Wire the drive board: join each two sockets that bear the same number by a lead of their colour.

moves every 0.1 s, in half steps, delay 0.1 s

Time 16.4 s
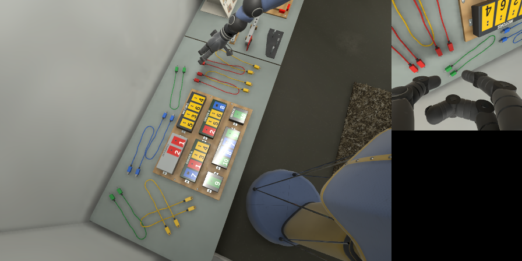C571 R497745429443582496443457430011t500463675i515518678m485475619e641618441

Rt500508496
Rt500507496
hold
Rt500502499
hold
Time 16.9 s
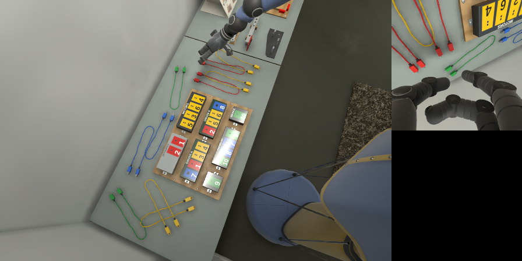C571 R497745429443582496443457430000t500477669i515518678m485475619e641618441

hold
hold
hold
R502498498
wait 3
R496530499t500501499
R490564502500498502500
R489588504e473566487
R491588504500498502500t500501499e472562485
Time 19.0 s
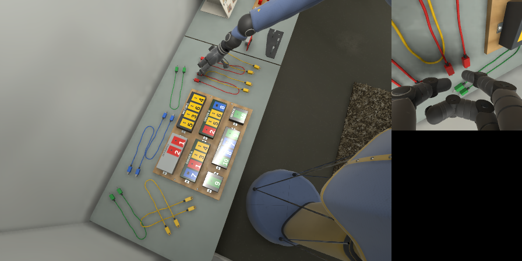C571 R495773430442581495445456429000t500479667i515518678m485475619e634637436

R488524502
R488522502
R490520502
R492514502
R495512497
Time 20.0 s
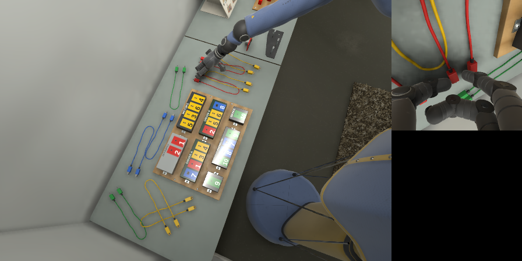C571 R491781431443582495445457428000t500479667i515518678m485475619e629644433

hold
hold
Ri500493498
R500496498i500491497
Ri500491497
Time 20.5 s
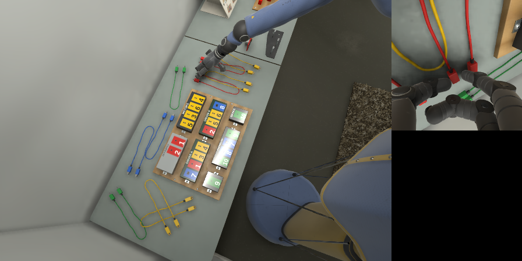C571 R491781431443582495445457428000t500479667i515516677m485475619e629644433

Ri500491496
Ri500491496
Rt500501498i500491496
Ri500491496
hold
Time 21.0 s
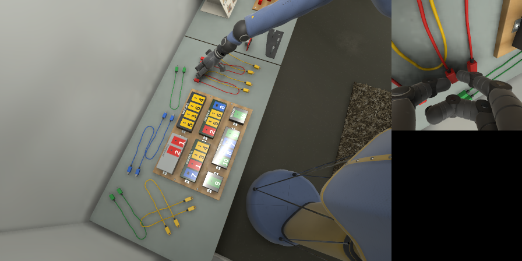C571 R491781431443582495445457428000t500478667i515508674m485475619e629644433

Rt500504498i500491496
Rt500506498
Rt500508497
hold
R502492498e489496498
R502468498t500502500
R505438495t500503499
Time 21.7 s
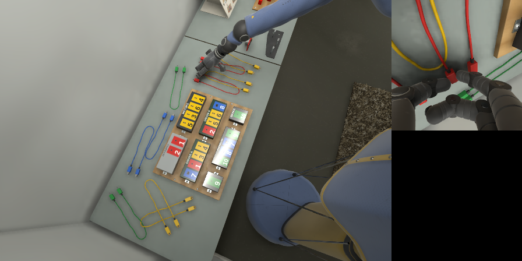C571 R491781431443582495445457428000t500478666i515507674m485475619e629643433

R514422491t500504498i500491496
R524418487i500492496e531448520
R535424483t500506498e539448521
R543428479t500507497e543452520
R552436477e553458520
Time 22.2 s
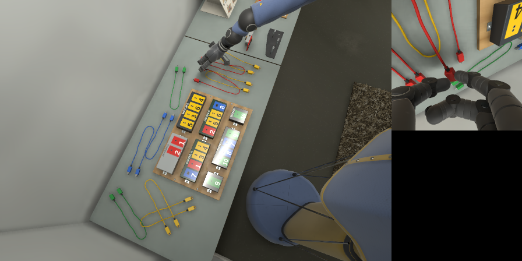C571 R496763429442582496445457428000t500477667i515505673m485475619e637630438

R558442476e559460519
R564450473
R564452473
R565456470
R568456472e566470511
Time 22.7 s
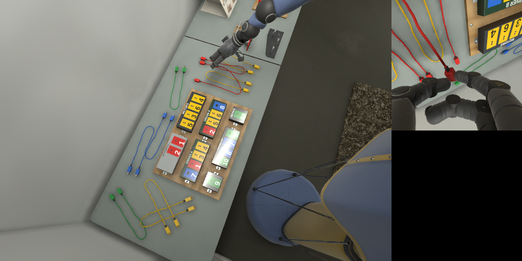C571 R512749423443582496445457429000t500478667i515505673m485475619e653619443

R570458471
R567458470
R567458470e562474506
R565456470
R564452473
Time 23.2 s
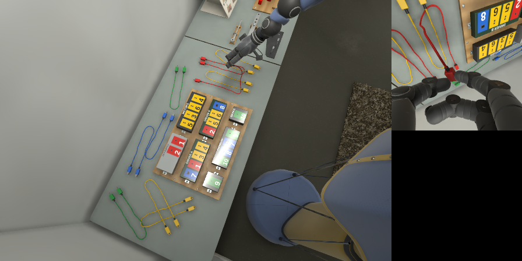C571 R530739417442582496445457429000t500478667i515505673m485475619e670612446

R560448473
R554440477e558464496
R549434478e556458495
R541428479e554458493
R535422483e551458492
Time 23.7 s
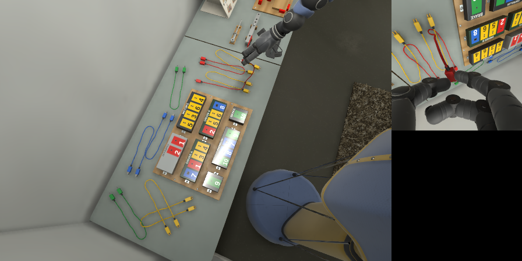C571 R546725411442582496445457429000t500478667i515505673m485475619e687603446

R528420486e547456490
R520416490e541456490
R511416492e531456490
R505412493e524456489
R501414496e520454488
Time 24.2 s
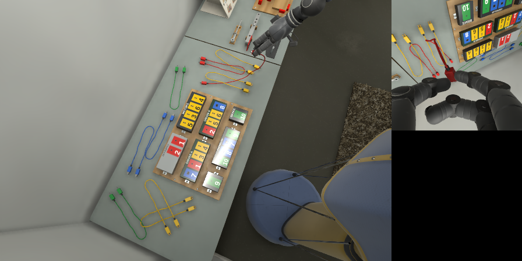C571 R553704409442582495445457429000t500478667i515505673m485475619e698591444

R499412496e520454488
R499414496e522456487
R499412496e520458486
R499412496e520460486
R497412496e520460486
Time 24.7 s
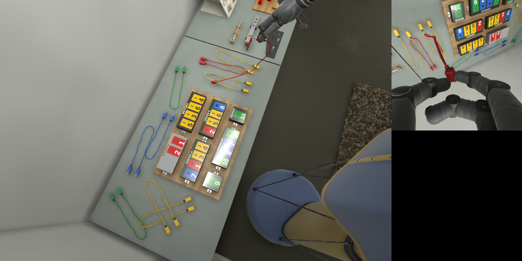C571 R553682409443582495445457429000t500478667i515505673m485475619e702578440

R499414496e517462484
R499414496e517464484
R499414496e517464484
R499414496e517466484
R497412496e517466484
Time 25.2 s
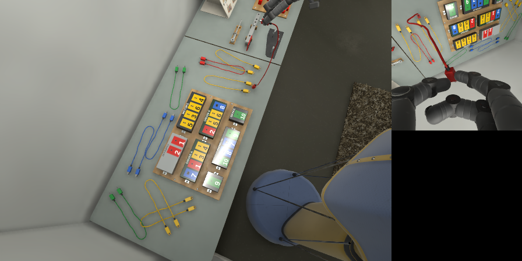C571 R553660409443582495445457429000t500478667i515505673m485475619e706567436

R499412496e515466483
R499414496e515468483
R497412496e513468483
R497414496e511470483
R497414496e511470483
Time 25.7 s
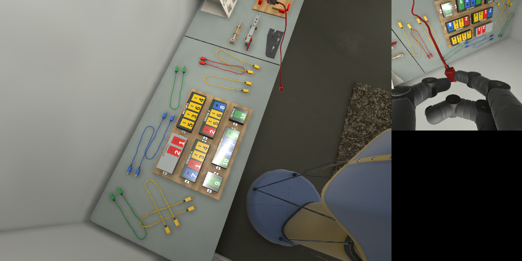C571 R553638409443582495445457429000t500478667i515505673m485475619e709557432

R499414496e511470482
R499416494e511470482
R499426494e507476486
R499438496e506482489
R499464496
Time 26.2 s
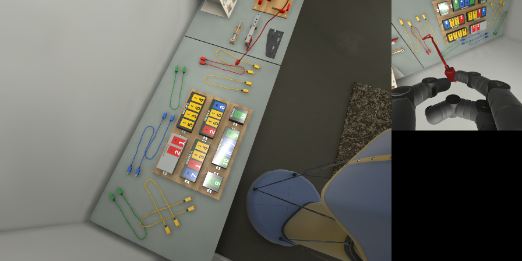C571 R553617409443582495445457429000t500478667i515505673m485475619e711548427

hold
hold
hold
hold
hold
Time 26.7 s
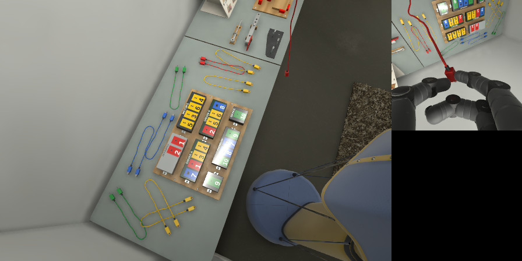C571 R553613409443582495445457429000t500478667i515505673m485475619e711546426

R498498492
hold
hold
hold
hold
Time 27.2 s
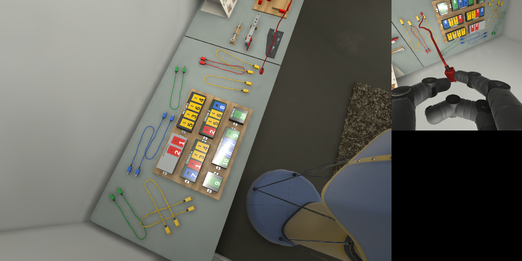C571 R553613409443582495445457429000t500478667i515505673m485475619e711546426

hold
hold
hold
hold
hold
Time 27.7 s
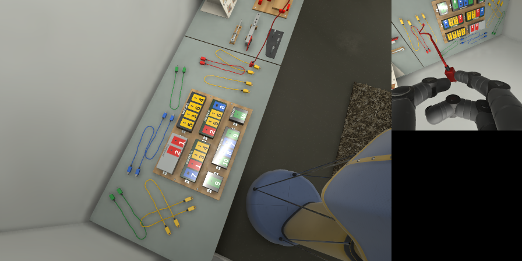C571 R553613409443582495445457429000t500478667i515505673m485475619e711546426

hold
hold
hold
hold
hold
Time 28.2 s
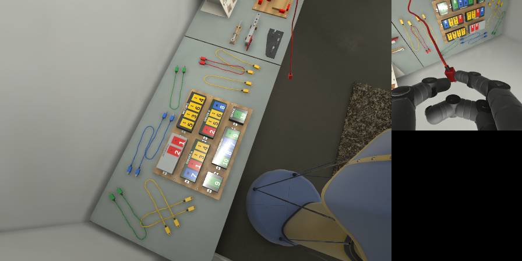C571 R553613409443582495445457429000t500478667i515505673m485475619e711546426

hold
hold
hold
R480498502500502500500
R457498511500504498500
